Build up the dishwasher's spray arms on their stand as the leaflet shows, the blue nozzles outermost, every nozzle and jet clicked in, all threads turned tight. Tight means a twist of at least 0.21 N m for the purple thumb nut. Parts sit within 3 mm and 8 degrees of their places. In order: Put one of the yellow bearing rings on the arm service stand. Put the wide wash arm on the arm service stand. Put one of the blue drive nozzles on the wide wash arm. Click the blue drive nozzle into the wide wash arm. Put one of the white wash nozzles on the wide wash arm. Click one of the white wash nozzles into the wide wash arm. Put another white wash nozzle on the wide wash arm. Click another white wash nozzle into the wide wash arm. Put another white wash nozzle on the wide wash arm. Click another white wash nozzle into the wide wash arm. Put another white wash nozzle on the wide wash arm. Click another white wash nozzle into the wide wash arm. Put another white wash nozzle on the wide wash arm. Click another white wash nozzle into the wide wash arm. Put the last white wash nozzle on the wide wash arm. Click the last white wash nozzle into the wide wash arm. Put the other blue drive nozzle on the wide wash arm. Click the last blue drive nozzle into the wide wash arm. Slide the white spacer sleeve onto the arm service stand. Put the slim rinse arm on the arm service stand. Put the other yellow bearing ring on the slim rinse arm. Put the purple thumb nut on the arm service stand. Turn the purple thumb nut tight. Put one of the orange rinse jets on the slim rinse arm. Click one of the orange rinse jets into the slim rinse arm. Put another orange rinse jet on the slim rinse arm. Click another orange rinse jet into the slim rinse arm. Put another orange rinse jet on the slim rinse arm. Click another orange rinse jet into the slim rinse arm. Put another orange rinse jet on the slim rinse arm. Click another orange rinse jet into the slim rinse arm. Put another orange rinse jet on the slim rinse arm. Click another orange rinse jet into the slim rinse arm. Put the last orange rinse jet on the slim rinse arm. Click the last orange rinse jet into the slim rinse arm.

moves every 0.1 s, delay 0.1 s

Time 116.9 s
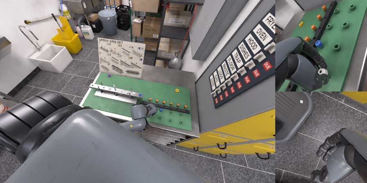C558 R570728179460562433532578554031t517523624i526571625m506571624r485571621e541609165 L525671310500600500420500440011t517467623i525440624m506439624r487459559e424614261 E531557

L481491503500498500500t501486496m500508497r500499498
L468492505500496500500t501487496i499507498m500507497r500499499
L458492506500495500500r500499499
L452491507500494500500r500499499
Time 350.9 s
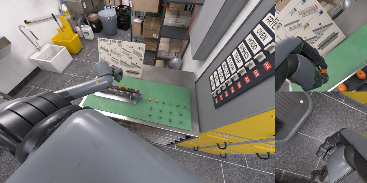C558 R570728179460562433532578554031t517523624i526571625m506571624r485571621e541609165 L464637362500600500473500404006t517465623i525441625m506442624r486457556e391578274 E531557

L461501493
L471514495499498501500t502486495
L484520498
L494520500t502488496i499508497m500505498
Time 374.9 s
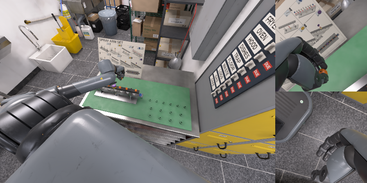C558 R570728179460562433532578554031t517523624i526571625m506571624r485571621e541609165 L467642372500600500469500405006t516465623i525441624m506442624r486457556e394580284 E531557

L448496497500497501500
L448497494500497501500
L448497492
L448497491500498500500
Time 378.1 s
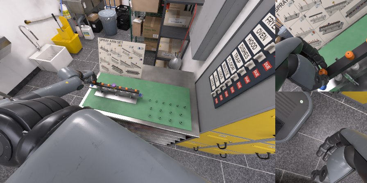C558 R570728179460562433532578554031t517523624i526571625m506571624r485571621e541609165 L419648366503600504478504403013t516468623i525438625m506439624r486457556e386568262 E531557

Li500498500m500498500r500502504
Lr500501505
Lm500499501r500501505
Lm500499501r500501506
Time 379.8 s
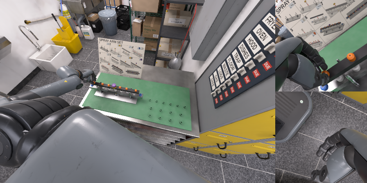C558 R570728179460562433532578554031t517523624i526571625m506571624r485571621e541609165 L419646366503600504478504403004t517464624i524444625m506443625r487460567e385567262 E531557

Lt501495498i500503498m500503498
Lt501493497i500503498m500503497r500500499
L500501500t501489497i500504499m500506497r500500498
L500501500i500505499r500500497
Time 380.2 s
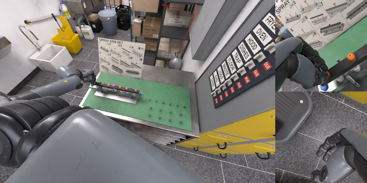C558 R570728179460562433532578554031t517523624i526571625m506571624r485571621e541609165 L419646366503600504478505403000t517461623i524447624m506444625r487460566e385567262 E531557

L500504500i499506499m500507498
L500509500t501491497m500507497r500499498
L500513499
L499517498
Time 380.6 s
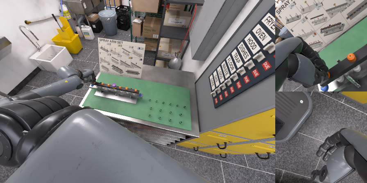C557 R570729179460562433532578554031t517523624i526571625m506571624r485571621e541609166 L419647367503600505478505403000t517461623i524448625m506444625r487459563e385568263 E531557

L500517498
L500516498
Lt500493498i500503498m500507497
hold
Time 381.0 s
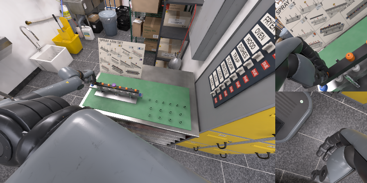C557 R570729180460562433531578554031t517523624i526571625m506571624r485571621e540609167 L419647368503600506477506403000t517461623i524449625m506443626r487459563e385569264 E531557

hold
hold
hold
L498505500t500497500i500502500m500504499
L498494500t500501500i500501500m500501500
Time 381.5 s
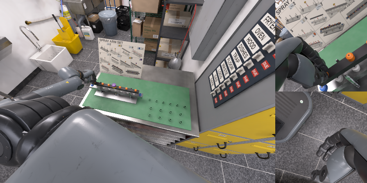C557 R570729180460562433532578554031t517523624i526571625m506571624r485571621e540609167 L419647367503600505478505403000t517460623i524447625m506442626r487459563e385568263 E531557

L499488501i500500499m500500499
L499482500t500502500i500498500m500498500
L501474494t500506500i501491500m500494499r500500502e497488491
L501467489t500512500i501486500m500490499r500501503e500498481
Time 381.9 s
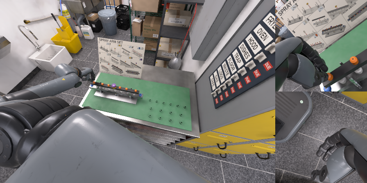C558 R570728179460562433532578554031t517523624i526571625m506571624r485571621e541609165 L419639366503600504478505403004t517464623i524445624m506441626r487459563e384563260 E531557

L499468480t500517500i502483500m500486499e504508467
L497472471t500519500i502481501m500484500r500501502e508513457
L496477466t500514500i501485501m500487500r500500501e512515455
L496482466r500500501e515515459
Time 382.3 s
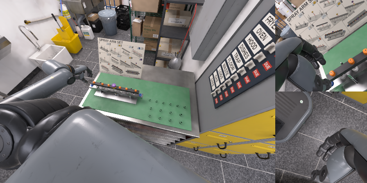C558 R570728179460562433532578554031t517523624i526571625m506571624r485571621e541609165 L418627354503600504478505403044t517483623i526423625m506423625r487460566e388568243 E531557

L498487473e515514469
L499492483e512512480
L500497493e507508491
hold
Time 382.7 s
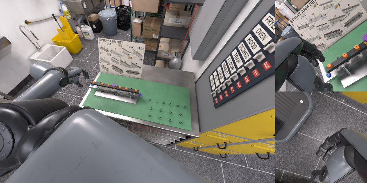C558 R570728179460562433532578554031t517523624i526571625m506571624r485571621e541609166 L417623346503600504478505403050t517487623i527420625m506420625r487460567e392573233 E531557

L500501501
hold
hold
hold
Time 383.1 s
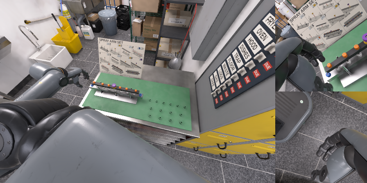C558 R570728179460562433532578554031t517523624i526571625m506571624r485571621e541609165 L417623346503600504478504403050t517487623i527420625m506420625r487460567e393573233 E531557

hold
hold
hold
hold
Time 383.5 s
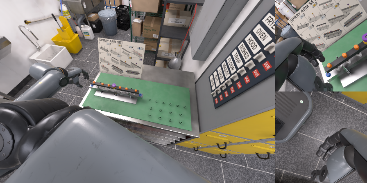C558 R570728179460562433532578554031t517523624i526571625m506571624r485571621e541609165 L417623346503600504478504403050t517487623i527420625m506420625r487460567e393573233 E531557

hold
hold
hold
hold
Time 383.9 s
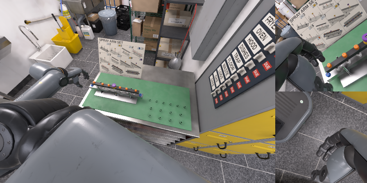C558 R570728179460562433532578554031t517523624i526571625m506571624r485571621e541609165 L417623346503600504478504403050t517487623i527420625m506420625r487460567e393573233 E531557

hold
hold
hold
hold
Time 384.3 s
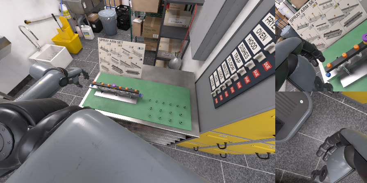C558 R570728179460562433532578554031t517523624i526571625m506571624r485571621e541609165 L417623346503600504478504403050t517487623i527420625m506420625r487460567e393573233 E531557

done
